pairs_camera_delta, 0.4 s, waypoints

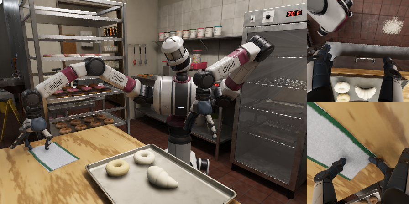R -536 209 942, -1 97 24, -100 0 -4, 57, tips 0 -39 145, 23 103 129, 0 35 146, -23 102 130. L 215 130 925, 0 97 24, 61 19 -77, 126, tips 0 76 145, 23 -74 147, 0 -74 147, -23 -74 147. Camera 1350, 0 -97 -24

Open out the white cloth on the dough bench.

R: position x=+0 y=+2 z=+1 rotation rx=+0.1 ry=-0.1 rz=+0.6 grip=-2 thumb thumb_x=+0 thumb_y=+3 thumb_z=+0 index index_x=+0 index_y=-2 index_z=+1 middle middle_x=+0 middle_y=-6 middle_z=-1 ring ring_x=+0 ring_y=-2 ring_z=+1 | L: position x=-1 y=+0 z=+0
